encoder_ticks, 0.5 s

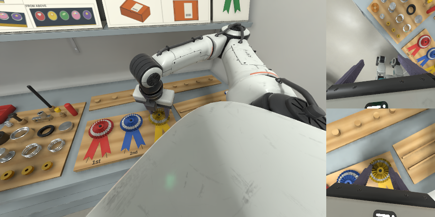R joints 107 64 -103 138 84 -101 140, 337 -310 48, 13 -31 -94, -92 -38 0, 63. L joints 132 44 -99 103 -55 103 -102, 382 198 248, 0 0 -100, 30 -95 0, 128. Torso joints 284. Base. Head -52 46. Camera 120 -63 414, 43 -55 -72, -78 -62 0
3265,2775,877,3623,3003,895,3641,63,3554,2551,924,3221,1419,3224,892,128,284,0,0,2048,1460,2570

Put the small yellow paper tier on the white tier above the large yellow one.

3268,2775,879,3622,3008,893,3640,73,3554,2551,924,3221,1419,3224,892,128,284,0,0,2048,1461,2570
